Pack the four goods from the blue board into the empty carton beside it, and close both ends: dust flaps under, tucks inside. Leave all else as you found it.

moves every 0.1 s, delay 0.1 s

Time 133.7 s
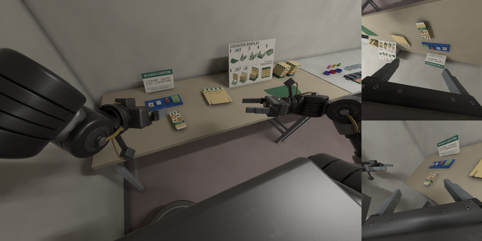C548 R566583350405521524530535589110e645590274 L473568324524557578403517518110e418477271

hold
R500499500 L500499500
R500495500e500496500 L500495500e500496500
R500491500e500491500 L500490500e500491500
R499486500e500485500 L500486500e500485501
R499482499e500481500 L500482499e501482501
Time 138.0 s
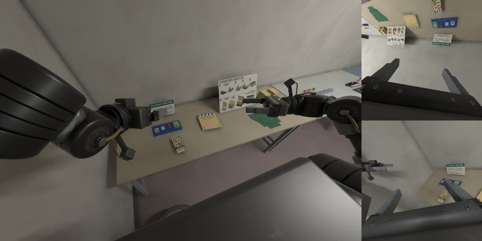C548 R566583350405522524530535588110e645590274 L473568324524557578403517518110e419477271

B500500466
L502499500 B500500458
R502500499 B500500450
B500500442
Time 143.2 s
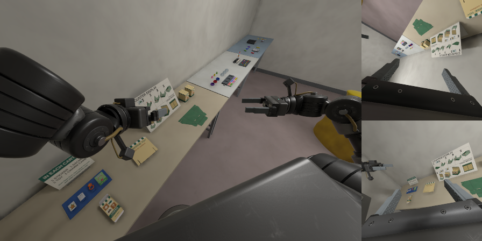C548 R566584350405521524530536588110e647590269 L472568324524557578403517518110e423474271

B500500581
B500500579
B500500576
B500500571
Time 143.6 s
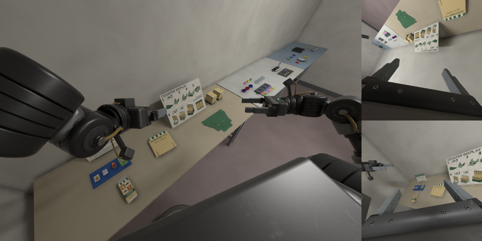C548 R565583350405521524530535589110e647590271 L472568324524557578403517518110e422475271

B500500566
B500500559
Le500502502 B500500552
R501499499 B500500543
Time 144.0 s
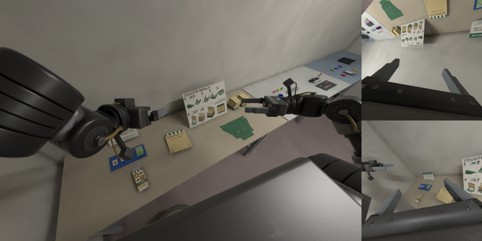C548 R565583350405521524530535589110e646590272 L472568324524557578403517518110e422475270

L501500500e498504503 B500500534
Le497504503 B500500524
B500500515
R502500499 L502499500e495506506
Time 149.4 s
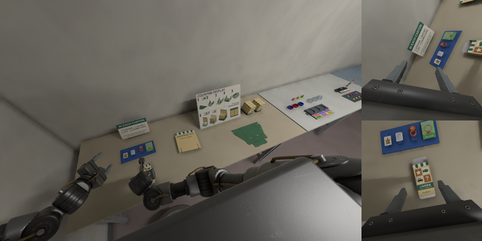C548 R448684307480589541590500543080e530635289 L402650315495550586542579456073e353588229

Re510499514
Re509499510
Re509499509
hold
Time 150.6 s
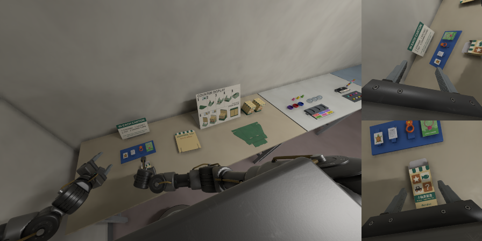C548 R446697315481589541590500544080e533635291 L402649315495550586542579456073e353587229

R496519510
R497512506
R499506503
hold
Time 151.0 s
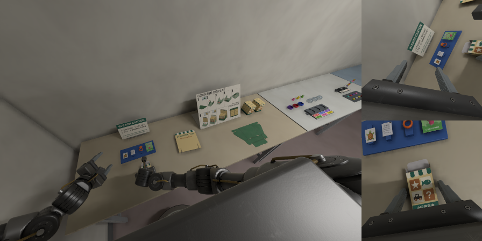C548 R444704319480589541590500544080e530635289 L402649315495550586542579456073e353587229

hold
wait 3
R500500500500500500497
hold
R500500500500500500497
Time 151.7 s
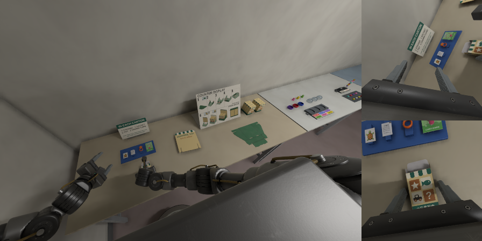C548 R444704319480589541590500544077e529635289 L402649315495550586542579456073e353587229

hold
R500500500500500500497
hold
R500500500500500500497
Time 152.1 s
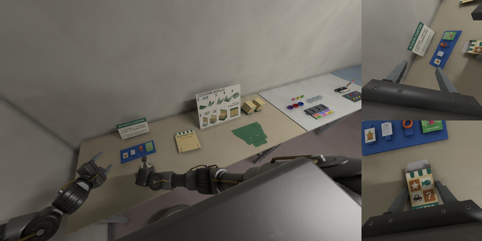C548 R444704319480589541590500544071e529635289 L402649315495550586542579456073e353587229

hold
R500500500500500500497
hold
R501500500500500500497
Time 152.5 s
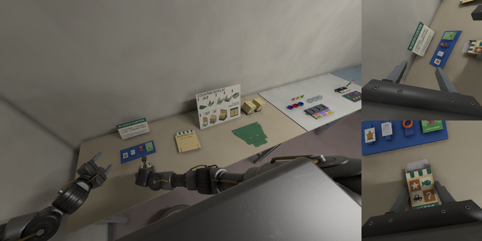C548 R444704319480589541590500544065e529635289 L402649315495550586542579456073e353587229

hold
R501500500500500500497
hold
hold
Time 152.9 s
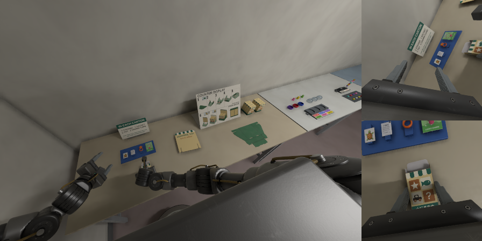C548 R444704319480589541590500544061e529635289 L402649315495550586542579456073e353587229

hold
hold
R500499500500500500497
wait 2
R500500500
hold
R500492500 L505500500500501500500
R500478500 L512500500500502500500
R502467504499505506500 L521500500500504500500
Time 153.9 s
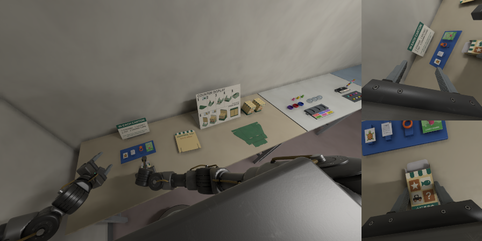C548 R444703319480589541590500544061e530635289 L403649315496550586542579456073e353588229

R506463511498512515500 L529500500499506500500
R510466516496519523500 L537499500499508500500
R512472520494523528500 L542499501500509500500
R512477520491523530500e533515473 L543499501500510500500e512513518
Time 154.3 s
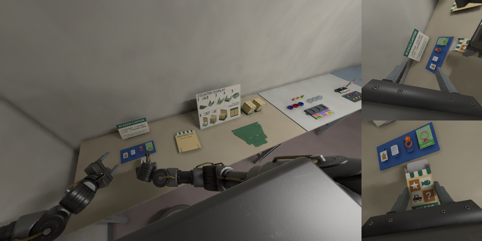C548 R446690322471586542594516531061e539636292 L413649316502551586539579452073e356591233

R513478521490523532500e529516461 L543499500500510500500e513512519
R513478521488523531500 L542498500500510500500e513511519
R513477522487522531500 L543499499500510500500e516514518
R513477522485520532500 L543499500500510500500e516513519
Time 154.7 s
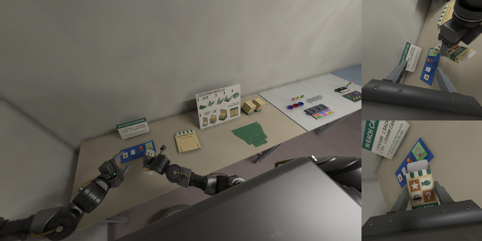C548 R450681330450576542583556497061e550642279 L430649316513551585532579448073e361597240

R515477522483519532500 L544499500500510500500e517513519
R514479520482516529500e502501481 L539501504500508500500e517510521
R512480518482514527500 L534506509501507500500e517507523
R510483515484511523500 L524510515e514503522
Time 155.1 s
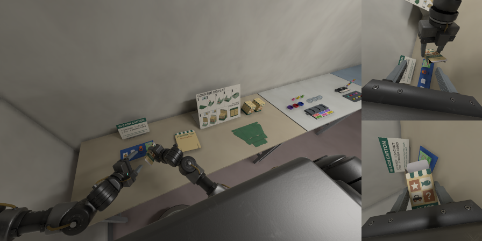C548 R455671339432561541549579463061e551644266 L447649317524551583525579444073e367602248

R507487511488508517500 L514511518500502500500e511500519
R504492507493504510500 L506510517
R502497502497502505500 L503508513
R501499500499500501500 L502505507
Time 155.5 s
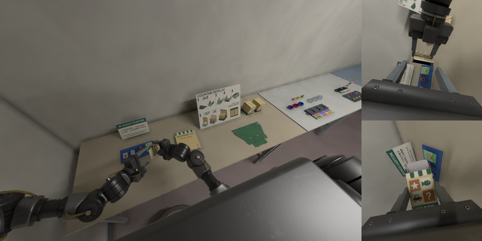C548 R458666343423551539524580444061e551644265 L453653323527550582523580444073e372603255

L501502503
hold
hold
hold
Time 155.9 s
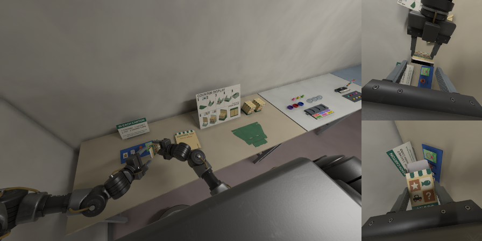C548 R459666344423550539523579444061e552644266 L454654325527550582523579444073e373602257

L501504506
L503508512
L504509516
L504509514
L502505509
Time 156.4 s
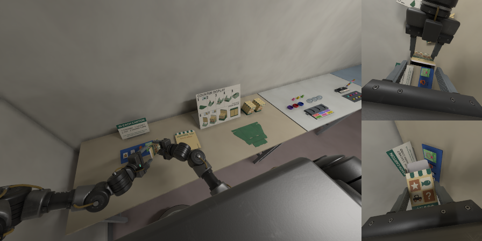C548 R459666344423550539523579444061e552644266 L455657330527550582523580444073e375603260

L501502503
hold
hold
hold
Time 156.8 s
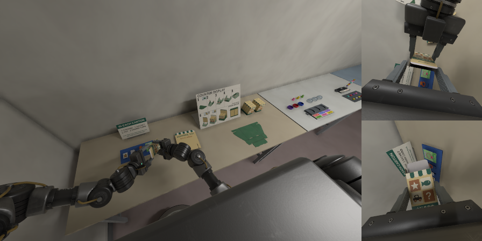C548 R459666344423550539523579444061e552644266 L455658331527550582523579444073e375603260

L500500500500501500460
L500500500500501500460
L500500500500500500460
L500499500500500500490
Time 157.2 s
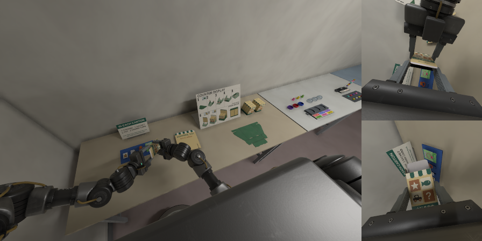C548 R459666344423550539523579444061e552644266 L455658331528550582522579444057e375602260

L500500500500500500468
hold
hold
hold
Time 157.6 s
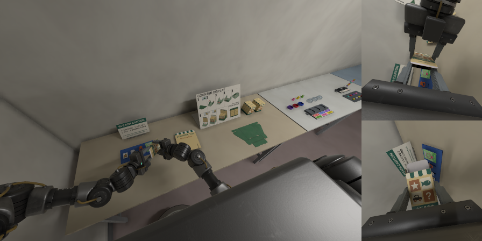C548 R459666344423550539523579444061e552644266 L455658331528550582522579444046e375602260

hold
hold
L500499498
L497494491500501499500
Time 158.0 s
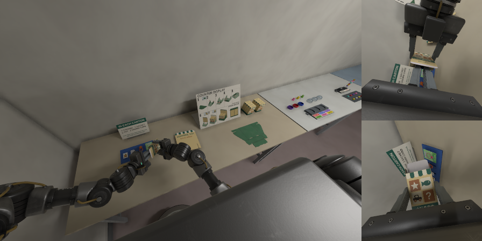C548 R459666344423550539523579444061e552644266 L455658331528550582522579444010e375602260

R500500500501500500500 L495490483501502499500
R502499501505497497500 L496493480503505502500e490498488
R504499502511494494500 L502501480505507506500
R507498505517490490500 L509511486507510509500
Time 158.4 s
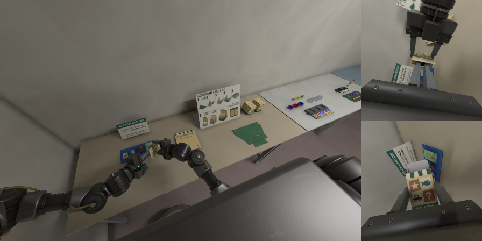C548 R459666344423550539525580446061e552644266 L454656326530549582521580444010e372602257

R508498506522488487500 L517518492509511511500
R509497507524486485500 L521522497512511512500
R509497506524486485500 L523522499513511512500
R509497506524485484500 L524521502514511512500e525520506
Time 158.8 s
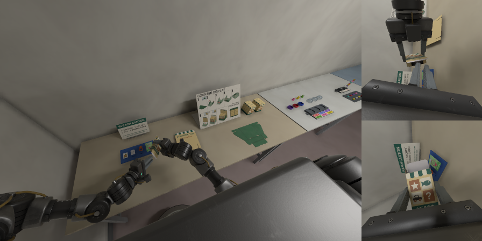C548 R462665346425551542545586475061e559644271 L460662322535544582501588452010e376608255

R509497506524485484500 L526520505514512512500
R509497506524485484500 L528519508516512512500
R510498506524485484500 L530518510517512512500
R509497506524485484500e516495513 L531515512518511512500e531521501
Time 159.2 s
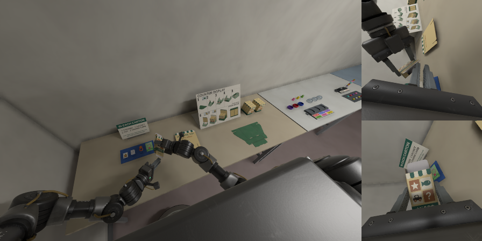C548 R466664348428553544565574519061e569642280 L471671325543532584477594476010e390617258

R509497506524485483500 L531513514519511513500
R509497505523485483500 L530511516520510513500
R509497506523485483500 L530508518521510513500
R509497506521486485500 L529505519520510514500
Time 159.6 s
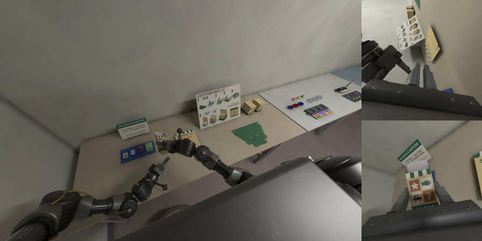C548 R469663351430554547571550550061e573641285 L482675330550520584460592501010e400623260

R508498505518488486500 L527503517519511516500
R506498504514490489500 L521501514516512517500
R504499502510493492500 L513499511512511516500e507494514
R501499501506496495500 L503494509507507510500
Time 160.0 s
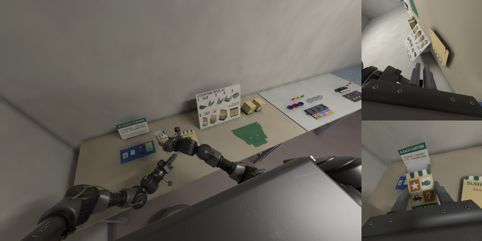C548 R472662353432554549567521571061e578638290 L492677337560511580445577531010e412625265

L498489508503504505500
L496491505
L497495503
hold
